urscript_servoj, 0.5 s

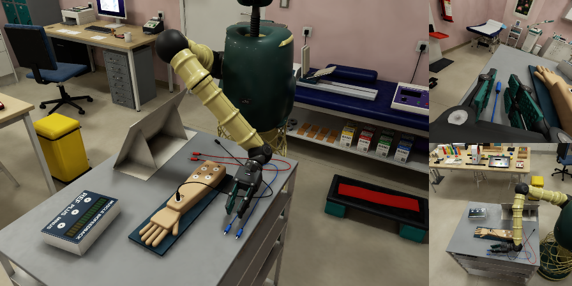R joints 118 1 46 106 -139 -78 -45, 828 100 58, 92 -17 -35, -18 -98 -1, 27. Torso joints 580. Base. Camera 1581 256 800, -81 -24 -54, -28 96 -1
servoj([2.0619, 0.0125, 0.8034, 1.8449, -2.4217, -1.3607, -0.7894])
rq_move(194)
set_torso([0.580])
set_base([0.000, 0.000, 0.0000])

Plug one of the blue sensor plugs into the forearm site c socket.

servoj([2.0188, 0.0071, 0.7758, 1.7826, -2.4476, -1.3318, -0.7902])
set_base([0.000, 0.000, 0.0003])
